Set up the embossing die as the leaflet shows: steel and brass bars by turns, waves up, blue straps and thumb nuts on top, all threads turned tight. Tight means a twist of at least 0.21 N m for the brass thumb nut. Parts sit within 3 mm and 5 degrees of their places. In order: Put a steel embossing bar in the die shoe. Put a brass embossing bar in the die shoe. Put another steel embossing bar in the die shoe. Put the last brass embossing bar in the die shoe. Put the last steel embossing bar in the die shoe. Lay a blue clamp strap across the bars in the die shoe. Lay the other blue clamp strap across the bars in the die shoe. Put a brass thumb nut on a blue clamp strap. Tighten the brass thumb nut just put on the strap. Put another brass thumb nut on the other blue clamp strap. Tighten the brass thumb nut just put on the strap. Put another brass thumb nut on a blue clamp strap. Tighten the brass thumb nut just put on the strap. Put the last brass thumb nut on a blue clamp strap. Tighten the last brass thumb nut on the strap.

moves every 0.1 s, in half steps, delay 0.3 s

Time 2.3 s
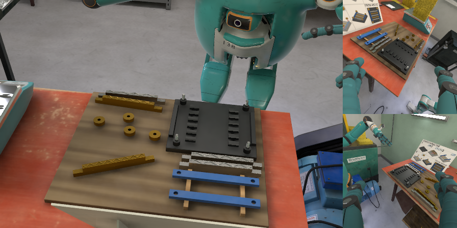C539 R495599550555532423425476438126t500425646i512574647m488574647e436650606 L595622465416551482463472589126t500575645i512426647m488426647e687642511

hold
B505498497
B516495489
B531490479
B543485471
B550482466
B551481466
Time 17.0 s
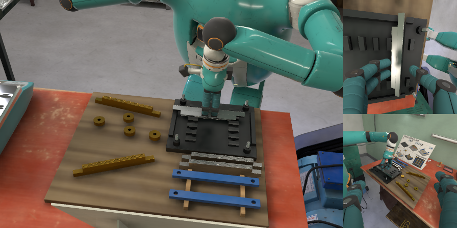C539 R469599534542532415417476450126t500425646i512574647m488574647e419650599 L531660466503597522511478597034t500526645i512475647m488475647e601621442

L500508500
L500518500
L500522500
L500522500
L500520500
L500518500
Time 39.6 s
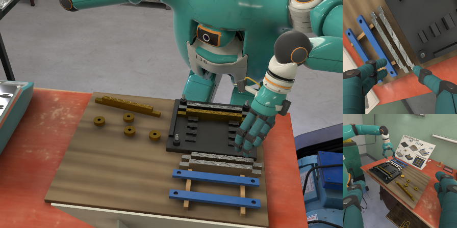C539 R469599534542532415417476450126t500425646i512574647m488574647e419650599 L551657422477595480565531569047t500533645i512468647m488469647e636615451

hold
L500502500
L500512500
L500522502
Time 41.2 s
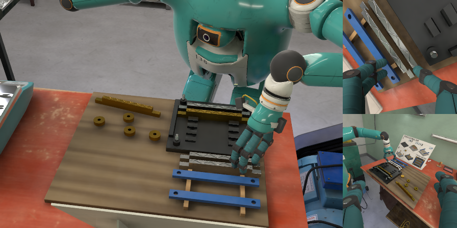C539 R469599534542532415417476450126t500425646i512574647m488574647e419650599 L549666420477595478569532565048t500534645i512468647m488469647e636619451

L447500508t500498500
L445500507
L443500507
L444500505498500502500
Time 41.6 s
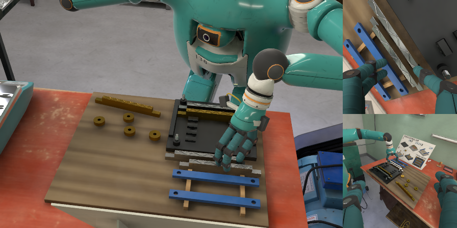C539 R469599534542532415417476450126t500425646i512574647m488574647e419650599 L539666421477595478569532565048t500534645i512468647m488469647e628621447

L445500507
L445500507
L450500506500500500500t500498500
L454500505
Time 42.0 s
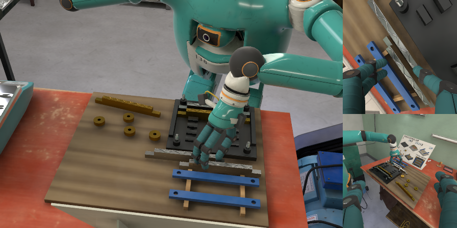C539 R469599534542532415417476450126t500425646i512574647m488574647e419650599 L528666422476594477569533565048t500533645i512468647m488469647e616623444

L462500505
L471500504
L479500502t500498500
L487500502
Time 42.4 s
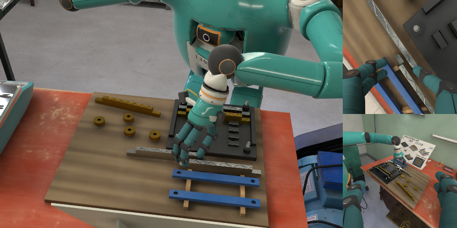C539 R469599534542532415417476450126t500425646i512574647m488574647e419650599 L517666424476594477569533565048t500533645i512468647m488469647e605623443

hold
hold
hold
L498486500
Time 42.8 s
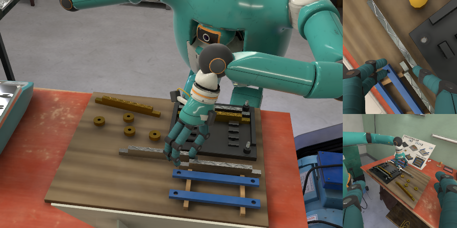C539 R469599534542532415417476450126t500425646i512574647m488574647e419650599 L513666424476594477569533564047t500533646i512468647m488469647e601623442

L498468500i500504500m500504500
L496458501504496501500t500499500i500512500m500512500
L493458503508490502500t500501500i500512500
L484472507516478501500t500492498i500503499m500504499
L473488511526464503500t500496500i500502500m500503500
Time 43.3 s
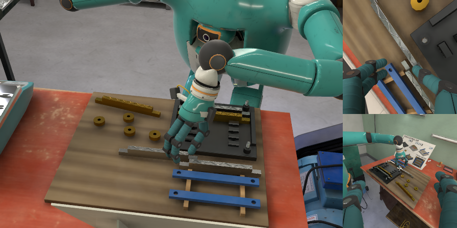C539 R469599534542532415417476450126t500425646i512574647m488574647e419650599 L513662424476594477569533564046t500532646i512469647m488469647e600622442

L464498515537450510500t500490500i500502500m500502500
L460502518542442515500t500493498i500509498m500508498
L462506517539446518500t500498500i500502500m500502500
L467508514530456521500t500497500i500502500m500502500
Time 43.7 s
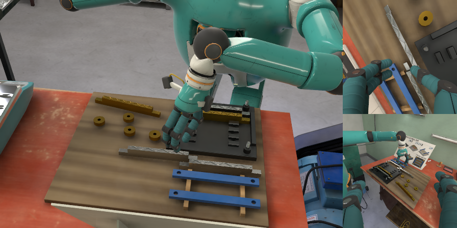C539 R469599534542532415417476450126t500425646i512574647m488574647e419650599 L509656426478596485556525579032t500527645i512477646m488478646e595619442

L478510510521470517500t500490497i500506498m500507498
L486508507512482511500t500500501i500500501m500500501
Lt500494499i500505499m500504499
Lt500504502i500496501m500495501
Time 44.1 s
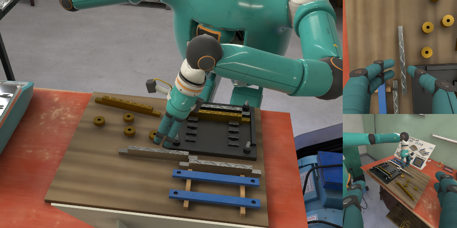C539 R469599534542532415417476450126t500425646i512574647m488574647e419650599 L501657430467594502519505598023t500522645i512482646m488482646e590624443

L500502500500500500500i500496501m500496501
hold
L500502500
L500512500
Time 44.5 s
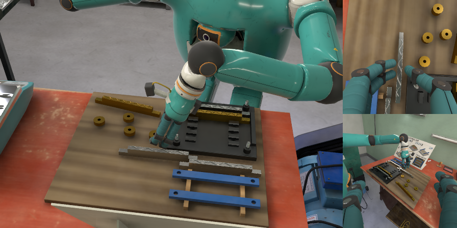C539 R469599534542532415417476450126t500425646i512574647m488574647e419650599 L499658431463593504511500599015t500517644i512485645m488485646e591626443

L500526500
L500532502498502500500
L500532502
L500530500
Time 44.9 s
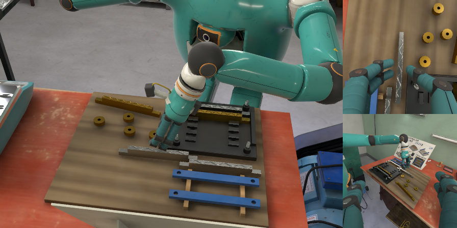C539 R469599534542532415417476450126t500425646i512574647m488574647e419650599 L499659431463593504511500599022t500520645i512481647m488481647e591627443

L500528500
L500522500
L500516500
L500510500
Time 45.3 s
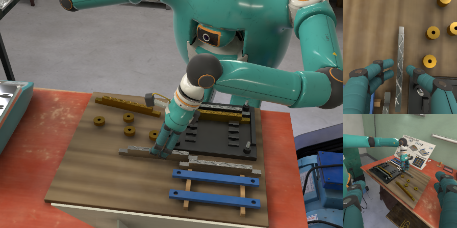C539 R469599534542532415417476450126t500425646i512574647m488574647e419650599 L499666431463593504512501599022t500520645i512481647m488481647e592630443

hold
hold
hold
Lt500496500i500505500m500505500
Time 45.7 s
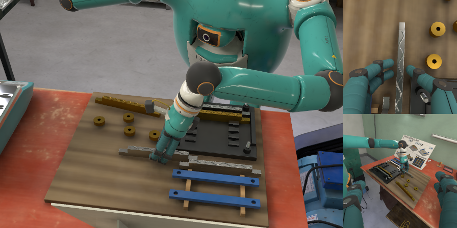C539 R469599534542532415417476450126t500425646i512574647m488574647e419650599 L499670431463593504511501599022t500520645i512481647m488481647e592632444

hold
Lt500496500i500505500m500505500
Lt500496500i500505500m500506500
Lt500496500i500505500m500505500
Lt500496501i500505500m500506500
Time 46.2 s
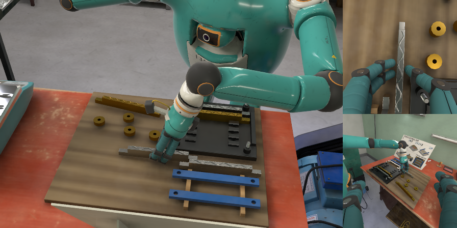C539 R469599534542532415417476450126t500425646i512574647m488574647e419650599 L499670431463593504512501599015t500517645i512484647m488485647e592632444

Lt500501500i500501499m500502499
Lt500491496i500508497m500509496
Lt500481490i500515493m500516492
Lt500474486i500520491m500521490
L502490502i500519491
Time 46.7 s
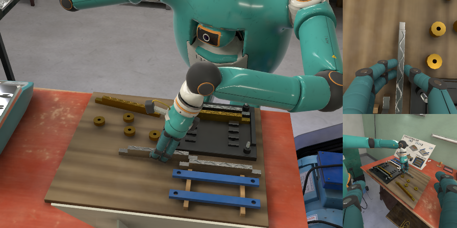C539 R469599534542532415417476450126t500425646i512574647m488574647e419650599 L499670431463593504511501599009t500515646i512488647m488488648e592632444

L502472500
L500450500
L502432500
L511432508
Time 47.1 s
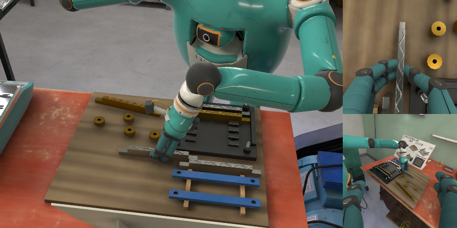C539 R469599534542532415417476450126t500425646i512574647m488574647e419650599 L499670431463593504512501599006t500513645i512489646m488490647e592632444

L527446520
L548468534
L569484551
L585496564
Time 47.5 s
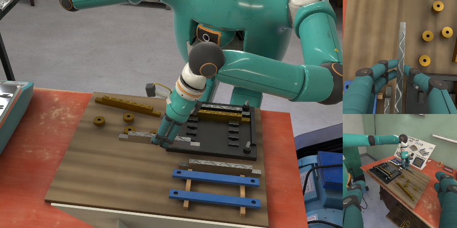C539 R469599534542532415417476450126t500425646i512574647m488574647e419650599 L500658432463593504511501599006t500512645i512489646m488490647e592626443

L595502573502500500500
L592508570
L579512561
L560514545
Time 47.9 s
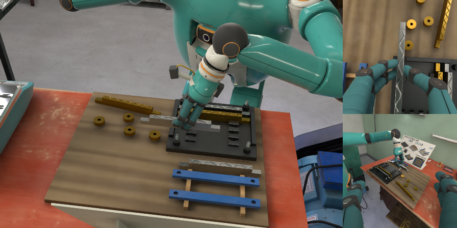C539 R469599534542532415417476450126t500425646i512574647m488574647e419650599 L514653442463593503511501599006t500512645i512489646m488490647e606625443

L539512528
L519508516
hold
hold
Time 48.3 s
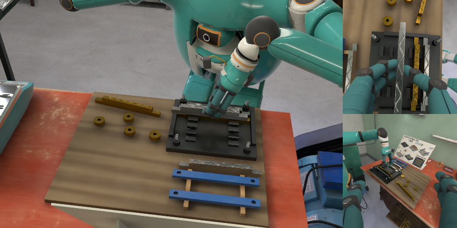C539 R469599534542532415417476450126t500425646i512574647m488574647e419650599 L531656455462593503511501599006t500512645i512489646m488490647e624626446

hold
hold
L502508500
L502516500
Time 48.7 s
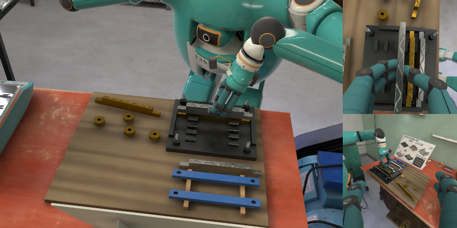C539 R469599534542532415417476450126t500425646i512574647m488574647e419650599 L534657458462593504511500599006t500512645i512489646m488490647e627626447

L500522500
L500522500
L500520502
L500518500
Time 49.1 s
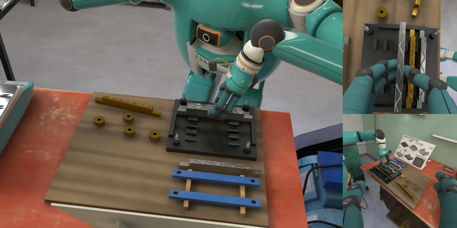C539 R469599534542532415417476450126t500425646i512574647m488574647e419650599 L534659458462593504511500599006t500512645i512489646m488490647e627627448

L500514500
L502510500e504498501
L502506502
Lt500478488i500520490m500521490
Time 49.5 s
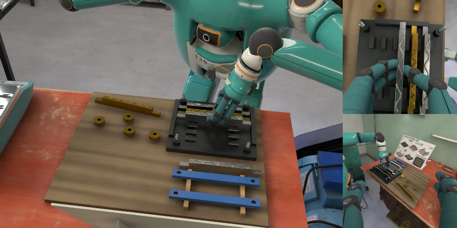C539 R469599534542532415417476450126t500425646i512574647m488574647e419650599 L534664458462593504511500599006t500512645i512489646m488490647e628630448

hold
hold
L500498500
hold
hold
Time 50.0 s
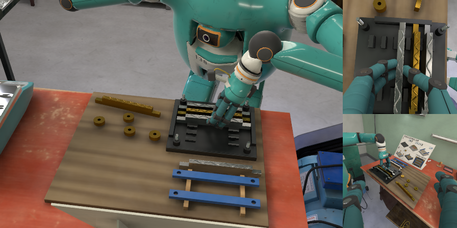C539 R469599534542532415417476450126t500425646i512574647m488574647e419650599 L534666457462593504511500599006t500512644i512489647m488489647e628630448

hold
L500498500500500500500
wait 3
L500500500t500484492i500515493m500515493
Lt500495498i500505498m500505498
Lt500501500i500499500m500499500
Lt500502500i500498500m500498500
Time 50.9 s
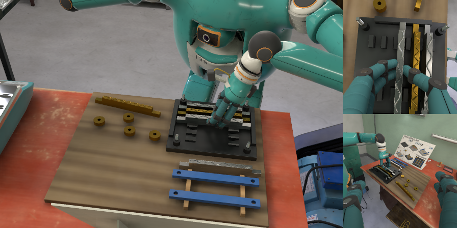C539 R469599534542532415417476450126t500425646i512574647m488574647e419650599 L534666457463593504511500599006t500512644i512489647m488489647e628630448

hold
hold
L500498502
L502486502
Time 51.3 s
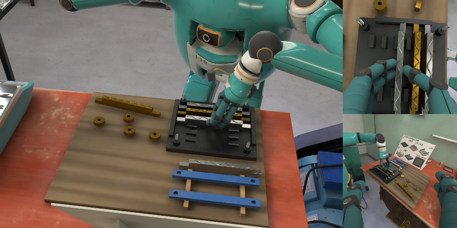C539 R469599534542532415417476450126t500425646i512574647m488574647e419650599 L534666457463593504511500599010t500513644i512486647m488487647e628630448

L499472504t500505500i500498499m500498499
L493460505498500500500
L482460507t500503501i500497500m500496500
L463474513499504496500
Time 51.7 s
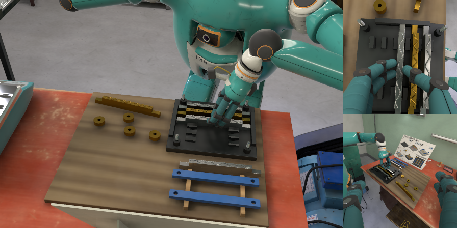C539 R469599534542532415417476450126t500425646i512574647m488574647e419650599 L534663457463593504511500599011t500514644i512486647m488487647e628629448

L441488519499506494500
L415496527500508492500
L395500536500510492500
L386500540498512491500
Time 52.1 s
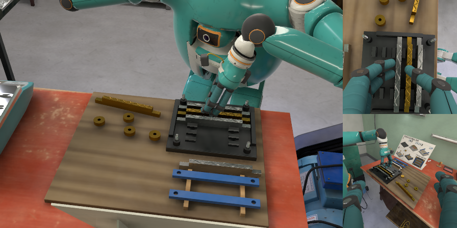C539 R469599534542532415417476450126t500425646i512574647m488574647e419650599 L528657460465593504513501599018t500518645i512483647m488483647e621626445

L386502540498512491500t500501500
L384504539498512491500
L390508539498510491500
L403512535497510493500
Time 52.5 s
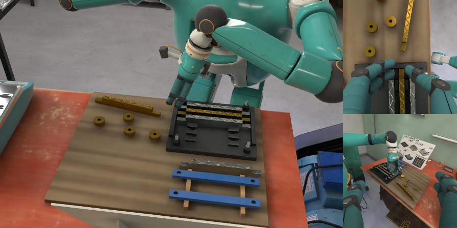C539 R469599534542532415417476450126t500425646i512574647m488574647e419650599 L505656467471596506521500598018t500518645i512483647m488483647e593625443

L421514529497508495500
L445510517498506498500
L469506510
L487504503
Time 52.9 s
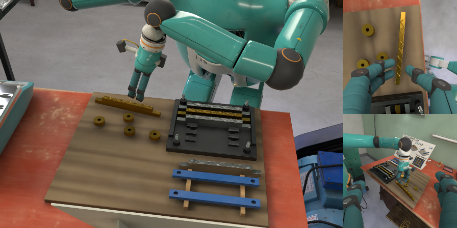C539 R469599534542532415417476450126t500425646i512574647m488574647e419650599 L483659476479598507529500596019t500519645i512483647m488483647e566622449

L496502501498500500500
L500500500
hold
L500502498
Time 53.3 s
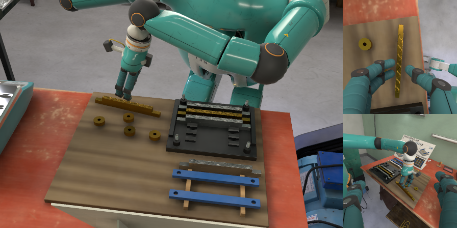C539 R469599534542532415417476450126t500425646i512574647m488574647e419650599 L476660477480598506530500595019t500519645i512483647m488483647e558621453

L500514500
L500528500500502500500
L500534502
L500532500
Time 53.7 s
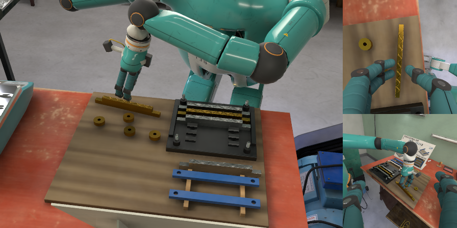C539 R469599534542532415417476450126t500425646i512574647m488574647e419650599 L476661477480598506531500595019t500519645i512483647m488483647e558621453

L500526500
L500520500
hold
hold
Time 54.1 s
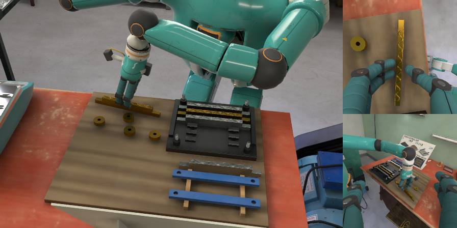C539 R469599534542532415417476450126t500425646i512574647m488574647e419650599 L476667477481598506531500595019t500519645i512483647m488483647e558624453

L500500500
L500502500
Lt500496500i500504500m500505500
L500502500i500505500
Lt500496500i500505500m500506500
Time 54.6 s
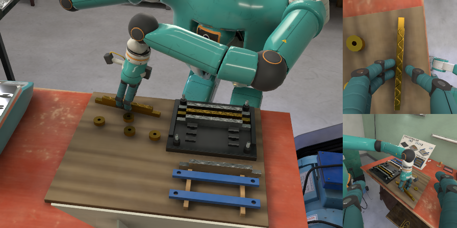C539 R469599534542532415417476450126t500425646i512574647m488574647e419650599 L476669478481598506531500595019t500519645i512483647m488483647e558626453

Lt500496501i500503500m500501500
Lt500496500i500500499
Lt500495500
Lt500495498i500506498m500506498
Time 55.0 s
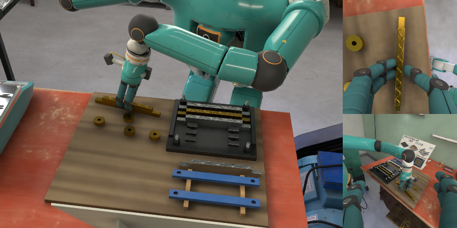C539 R469599534542532415417476450126t500425646i512574647m488574647e419650599 L476670477481598506531501595011t500515645i512486647m488486647e558626453

Lt500487493i500514495m500514494
Lt500479487i500521491m500521490
Lt500476486i500522490m500522490
L502496500
L502482500t500477487
L500462500
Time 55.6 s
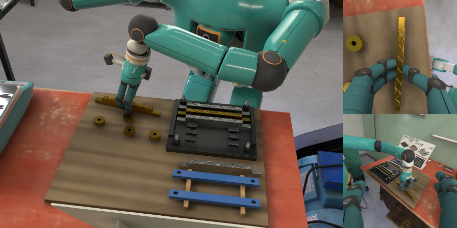C539 R469599534542532415417476450126t500425646i512574647m488574647e419650599 L476670477481598506531501595006t500511645i512488646m488488646e558626453

L500440500
L505428497
L518436491500498500500
L536454483500496500500
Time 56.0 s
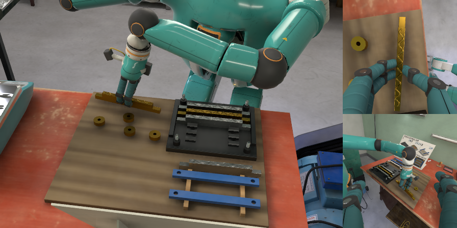C539 R469599534542532415417476450126t500425646i512574647m488574647e419650599 L477665478481598506531500595006t500511645i512488646m488488646e558624453

L559476473500494500500
L575490464500492500500
L588498459502490500500
L597498455500490500500
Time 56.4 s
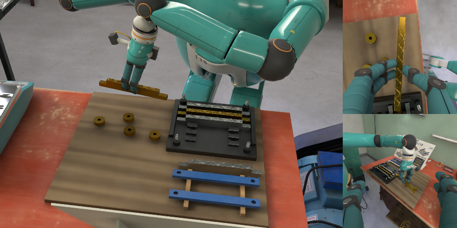C539 R469599534542532415417476450126t500425646i512574647m488574647e419650599 L482653475480598505529501596006t500511645i512488646m488488646e561617452

L599500453500490498500
L601500453500490498500
L599504453500490500500
L595508456500490500500
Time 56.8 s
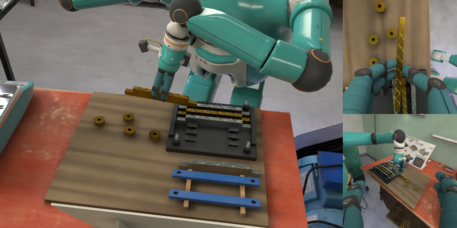C539 R469599534542532415417476450126t500425646i512574647m488574647e419650598 L502653465479598504522501597006t500511645i512488646m488488646e580619444

L583510462500492498500
L570510467500494498500
L548508477
L529506488500496500500
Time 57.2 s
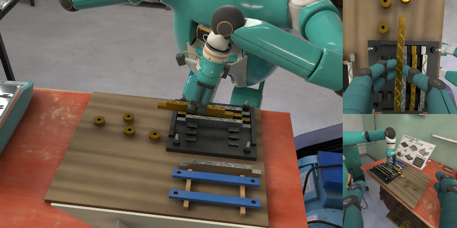C539 R469599534542532415417476450126t500425646i512574647m488574647e419650599 L523655456479598502515501599006t500511645i512488646m488488646e603621442

L513502495
hold
hold
L500506502
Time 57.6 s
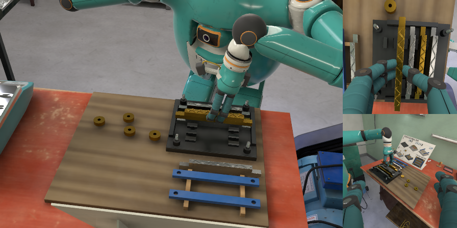C539 R469599534542532415417476450126t500425646i512574647m488574647e419650599 L533657451479598502511500599006t500511645i512488646m488488646e616622444

L500516502
L500522502
L502522500500500502500
L502520500
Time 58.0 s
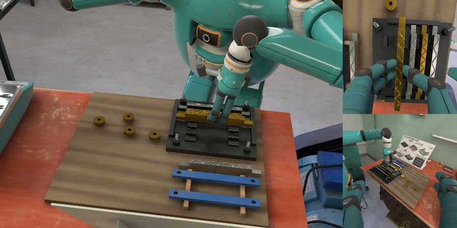C539 R469599534542532415417476450126t500425646i512574647m488574647e419650599 L533658451479598502511500599006t500511645i512488646m488488646e616623444

L500516500
L500514502
L500510500
L500504500
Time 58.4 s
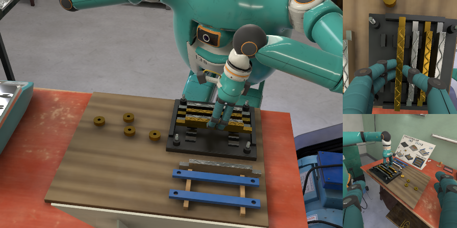C539 R469599534542532415417476450126t500425646i512574647m488574647e419650599 L533663451478598502511501599006t500511645i512488646m488488646e618625445

hold
hold
L500502500t500488495i500511496m500511496
Lt500501500i500501500m500501500
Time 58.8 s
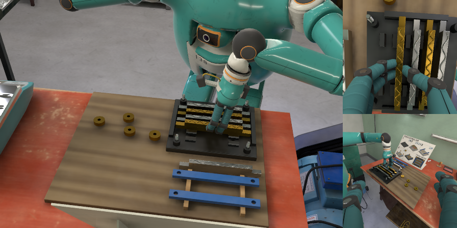C539 R469599534542532415417476450126t500425646i512574647m488574647e419650599 L533665451478598502511501599006t500511644i512488646m488488647e618627445

Lt500502500i500499500m500499500
Lt500502500i500499499m500499499
hold
hold
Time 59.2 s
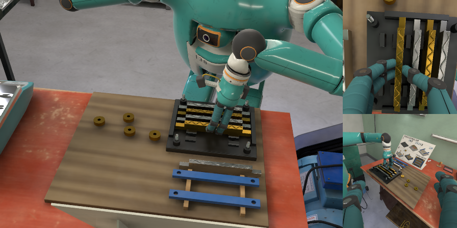C539 R469599534542532415417476450126t500425646i512574647m488574647e419650599 L533665451478598502511501599008t500511644i512486647m488487647e618627445

L502494502
L502480502t500502501
L500464498t500505501i500499500m500498500
L500458490500500498500t500505500m500497500
